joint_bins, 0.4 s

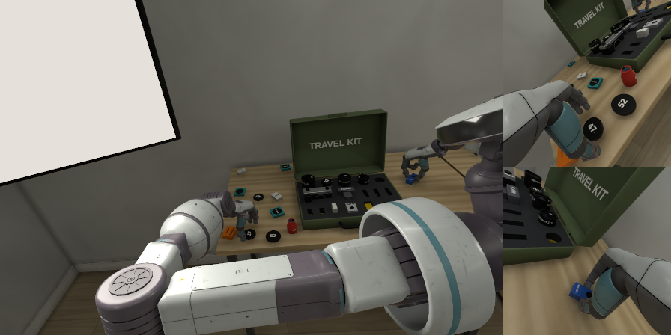R joints 87 66 -58 109 70 -56 11, 738 -307 832, 0 1 -100, 87 50 1, 12, tips 21 33 153, 24 76 155, 8 54 91. L joints 63 95 -44 115 96 -37 -14, 604 475 844, 3 -2 -100, -85 52 -3, 77, tips 22 -10 153, 34 -107 155, 9 -107 155. Torso joints 347. Base. Camera -223 477 1601, 86 -6 -51, -15 -98 -14

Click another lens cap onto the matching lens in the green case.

138 128 135 136 140 112 125 0 129 130 128 129 127 127 128 128 125 128 128 128 128 128 128 128 165 128 128 128 128 128 128 128 128 128 128 128 128 128
